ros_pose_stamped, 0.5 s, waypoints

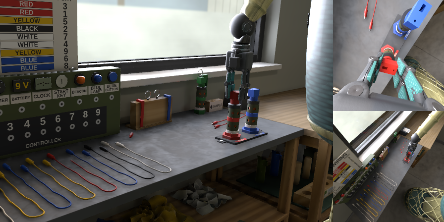R 531 -426 171, 0 0 -100, -100 0 0, 36. Base. Camera 5 784 423, 54 -80 -24, -82 -57 5
pose: {position: {x: 0.5311, y: -0.4257, z: 0.1711}, orientation: {x: 0.709, y: -0.705, z: -0.001, w: 0.002}}
gripper: {position: 0.0359}
base: {forward: 0.0000, left: 0.0000, turn_left: 0.000}

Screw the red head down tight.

pose: {position: {x: 0.5314, y: -0.4251, z: 0.1717}, orientation: {x: 0.711, y: -0.703, z: 0.000, w: -0.004}}
gripper: {position: 0.0611}
base: {forward: 0.0003, left: 0.0001, turn_left: 0.000}
